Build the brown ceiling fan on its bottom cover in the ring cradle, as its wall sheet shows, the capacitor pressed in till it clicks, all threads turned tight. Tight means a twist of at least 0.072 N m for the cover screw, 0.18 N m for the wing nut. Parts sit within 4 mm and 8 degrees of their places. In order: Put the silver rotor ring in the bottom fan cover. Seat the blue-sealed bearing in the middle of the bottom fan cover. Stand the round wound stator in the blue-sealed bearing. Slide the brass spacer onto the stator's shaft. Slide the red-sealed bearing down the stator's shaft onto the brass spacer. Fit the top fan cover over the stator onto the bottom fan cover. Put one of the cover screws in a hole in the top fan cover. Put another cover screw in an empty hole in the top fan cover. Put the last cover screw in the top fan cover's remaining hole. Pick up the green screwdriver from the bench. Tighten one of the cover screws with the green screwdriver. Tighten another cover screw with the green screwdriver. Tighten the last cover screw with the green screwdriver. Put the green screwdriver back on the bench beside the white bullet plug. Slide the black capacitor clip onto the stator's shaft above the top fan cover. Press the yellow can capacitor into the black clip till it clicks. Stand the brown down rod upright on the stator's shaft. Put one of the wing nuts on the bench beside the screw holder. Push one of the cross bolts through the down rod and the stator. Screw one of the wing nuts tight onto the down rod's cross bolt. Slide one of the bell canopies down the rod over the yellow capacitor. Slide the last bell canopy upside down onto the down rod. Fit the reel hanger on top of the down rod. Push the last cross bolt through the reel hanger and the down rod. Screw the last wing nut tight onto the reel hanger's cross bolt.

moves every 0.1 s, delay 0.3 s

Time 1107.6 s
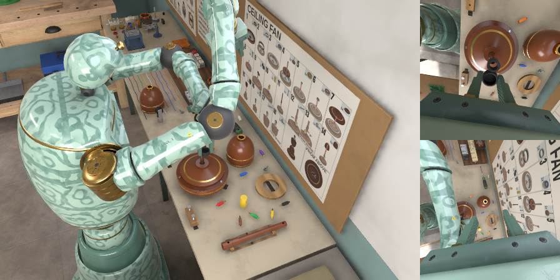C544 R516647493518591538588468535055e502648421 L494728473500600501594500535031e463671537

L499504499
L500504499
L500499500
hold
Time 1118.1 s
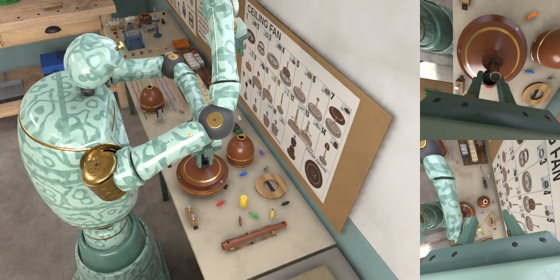C544 R516647493518591538588468535055e502648421 L494745473500600502594500535031e464681537

L500505499
L499505500
L499505500
L500505499
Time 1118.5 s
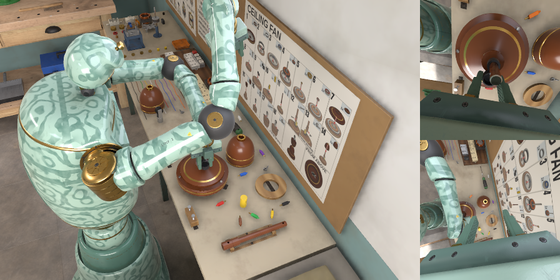C544 R516647493518591538588468535055e502648421 L494747473499600503594500534031e464683536

L500503499
L499500500
hold
hold
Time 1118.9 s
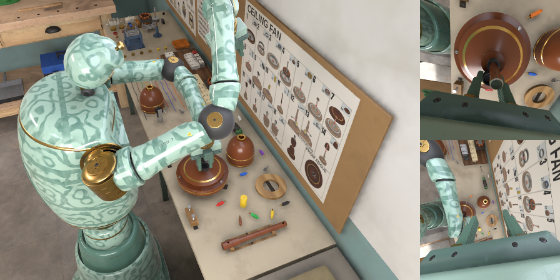C544 R516647493518591538588468535055e502648421 L494749473499600503594500535031e463684536

hold
hold
L500500499
L500500499500500500511
hold
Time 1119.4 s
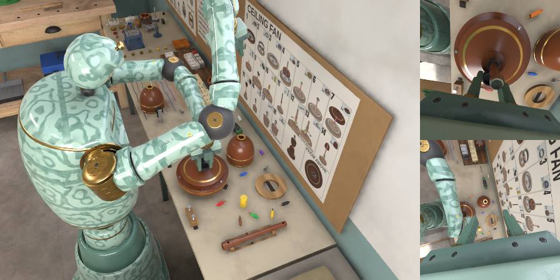C544 R516647493518591538588468535055e502648421 L494749473500600502594500534031e463684537

hold
hold
hold
hold
R500510495499503501490 L500487500
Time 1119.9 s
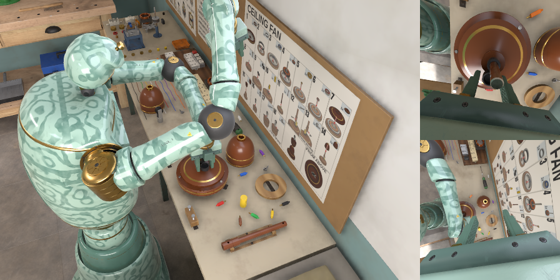C544 R516647493518591538588468535055e502648421 L494749473500600502594500534042e463684536

R502522490499506503500 L500473500
R504535485498510505500 L500458500
R505544481497512506500 L498450501500500501500
R505553478496514507500 L486449506
R505558476496515508500 L472455512
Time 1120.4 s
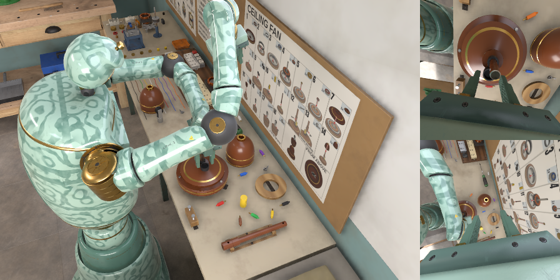C544 R517653490518592536591471530045e504650419 L494742473500600502594499534042e464680537

R505560475496516508500 L460472518
R506559475496517508500 L454488521
R506560475496517508500e503537476 L458497519
R506559475496516508500 L467500514
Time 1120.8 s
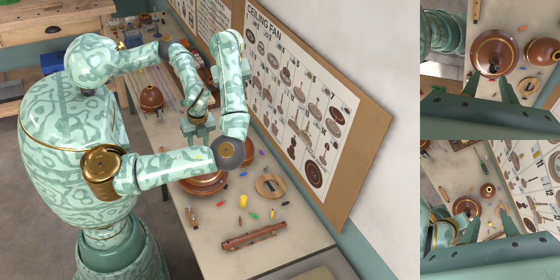C544 R519676481515595528598481511045e509662408 L486722476500600502594500535042e461665541

R505560475496516507500 L477501510e493501513
R506560475495517506500 L484501507
R506559475494517505500 L491501504
R506558475494517505500 L496500501
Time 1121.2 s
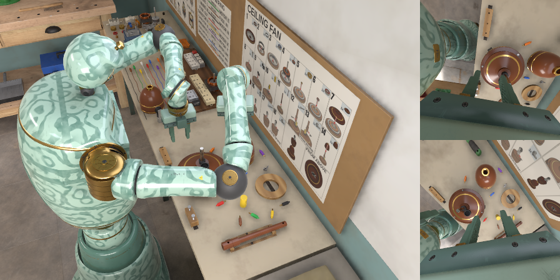C544 R522701471510597520599492488045e510677397 L471721483500600502594500534042e455660552

R506559475495517504500
R505559475495517504500
R505554478495516504500
R504546481496514503500
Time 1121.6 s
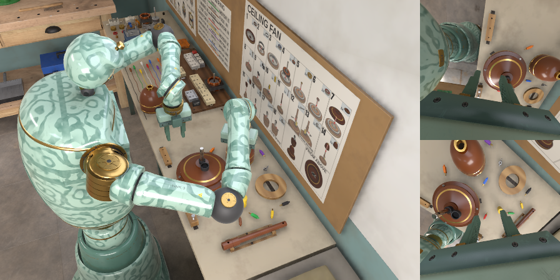C544 R524726461506599510593498464045e508691389 L468721485499600502594500534042e454660554

R503536485497510502500e491520494
R502527488497508502500e493516496
R501519492498506502500
R501513495499504501500
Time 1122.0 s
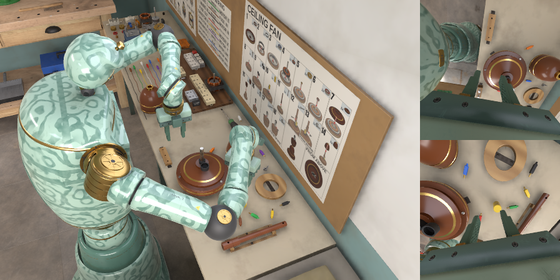C544 R527749451502600502583500444045e503704383 L468721485499600502594500534042e454660554

R500507497
hold
hold
R500499500
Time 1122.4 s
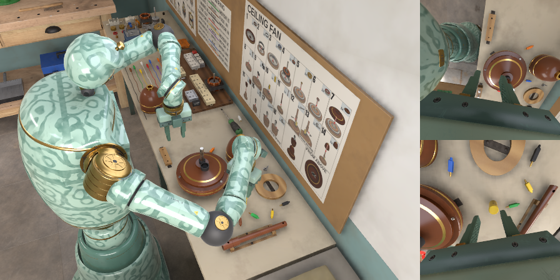C544 R527756448499600500579501439045e502707382 L468721485499600502594500534042e454660554

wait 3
R503510498
R505521497
R504525497
R502521498
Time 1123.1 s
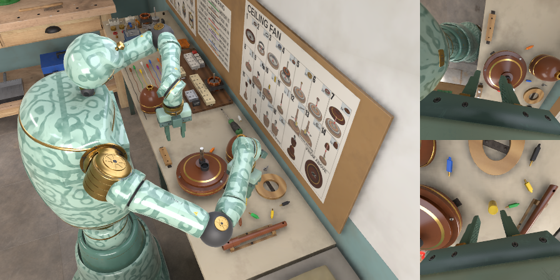C544 R527756448500600500579500439045e502707382 L468721485499600502594500534042e454660554

R500516499
R499512500
R500506500
hold
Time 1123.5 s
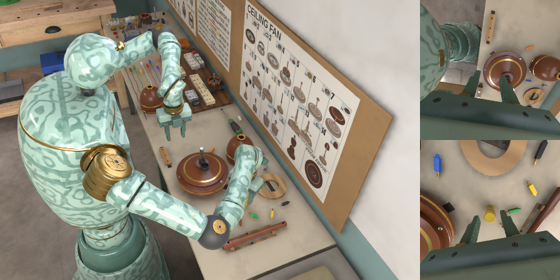C544 R529765447500600500579500439045e499712382 L468721485499600502594500534042e454660554

hold
hold
R499500500500500500460
R499500500500500500460
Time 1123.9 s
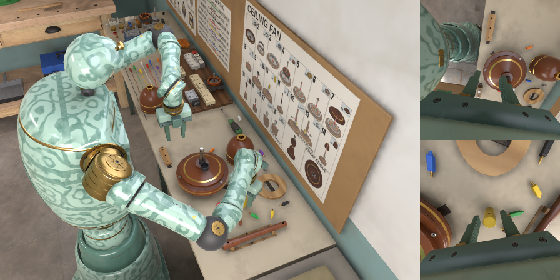C544 R529768447500600500579500439045e499714382 L468721485499600502594500534042e454660554

R500499500500500500476
R500499500
hold
hold
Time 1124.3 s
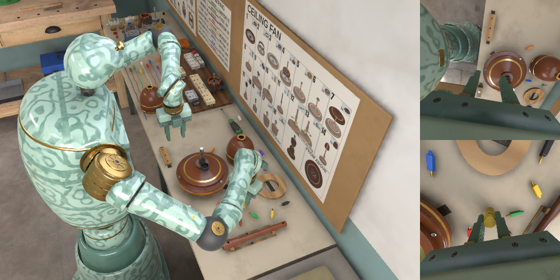C544 R529768447500600500579500439023e499714382 L468721485499600502594500534042e454660554

R499489500 L497491506
R499476500 L494482513
R496463502499497500500 L491472521
R490456507499492500500 L489467525
R477456516500480500500 L490465527
R464462525500469500500 L490466525
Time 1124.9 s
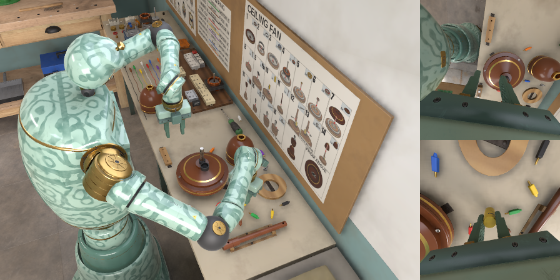C544 R529763447500600500579500439023e500711382 L467718487499600502594500535042e452658556

R455470531499462501500 L491472521
R452476533499459501500 L493479516
R455480531500461501500 L495485512
R461483528500466501500 L497488508
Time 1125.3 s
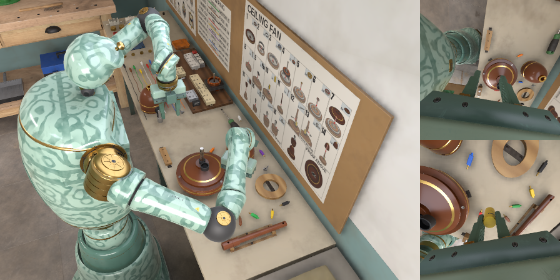C544 R521747453501600500592499461023e504703384 L463704498499600501594500535042e441649565

R469487522500474500500 L498493504
R476490516500480500500
R483493511500486501500e500501515
R488495508500490501500
